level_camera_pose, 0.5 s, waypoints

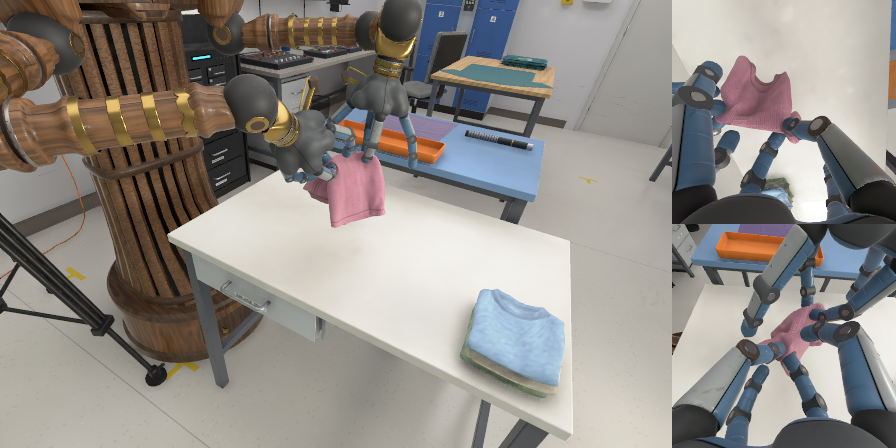R 2 322 703, 42 61 67, 44 50 -74, 0, tips 0 -11 178, 45 0 179, 0 9 178, -48 0 179. L 90 319 757, -13 99 0, 1 0 100, 2, tips 0 11 179, 116 0 177, -1 -10 177, -115 0 177. Base. Camera 1231, 4 57 82, 100 -6 0
R501581426542561567544550426000t500500500i500500500m500500500r500500500 L523580439487599500501500600002t500500500i500500500m500500500r500500500 B500500500

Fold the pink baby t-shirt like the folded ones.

R505580435557561554525550417000t500525483i501500501m499466474 L529580443488599503524500597000t500474482m501533475
